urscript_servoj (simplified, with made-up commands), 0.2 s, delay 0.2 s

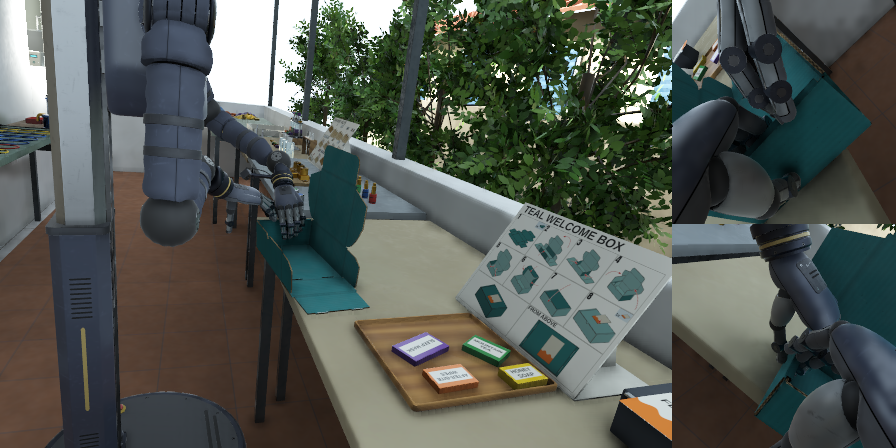R joints -3 13 -77 112 -46 -67 73, 262 102 875, 24 24 -94, 93 21 29, 96, tips 16 -12 123, 21 106 124, 4 107 125, -12 107 122, -28 103 103. L joints 26 50 -66 102 -91 39 106, 367 118 835, 12 -16 -98, 10 98 -15, 7, tips 15 -42 123, 21 -65 125, 4 -64 125, -12 -65 121, -27 -64 109. Torso joints 826. Base. Camera 35 -1048 1234, 37 89 -28, 93 -35 11
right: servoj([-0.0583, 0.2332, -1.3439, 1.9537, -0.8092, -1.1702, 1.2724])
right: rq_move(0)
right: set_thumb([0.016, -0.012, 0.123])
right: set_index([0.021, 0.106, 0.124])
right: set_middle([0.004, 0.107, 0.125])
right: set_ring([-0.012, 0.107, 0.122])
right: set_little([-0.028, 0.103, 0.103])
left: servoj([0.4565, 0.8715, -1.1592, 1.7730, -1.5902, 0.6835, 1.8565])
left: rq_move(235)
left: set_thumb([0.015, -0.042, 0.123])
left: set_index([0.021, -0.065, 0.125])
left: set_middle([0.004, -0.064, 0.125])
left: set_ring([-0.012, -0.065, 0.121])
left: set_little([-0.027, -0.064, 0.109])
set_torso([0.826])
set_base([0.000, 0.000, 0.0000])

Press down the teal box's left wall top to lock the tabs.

right: servoj([-0.0513, 0.2264, -1.3287, 1.9471, -0.7439, -1.1829, 1.2471])
right: rq_move(20)
right: set_index([0.021, 0.105, 0.124])
right: set_middle([0.002, 0.093, 0.128])
right: set_little([-0.028, 0.104, 0.102])
left: servoj([0.4577, 0.8718, -1.1570, 1.7697, -1.5825, 0.6871, 1.8503])
left: rq_move(243)
left: set_thumb([0.015, -0.043, 0.123])
left: set_index([0.020, -0.063, 0.125])
left: set_middle([0.004, -0.063, 0.125])
set_base([0.000, 0.000, 0.0001])
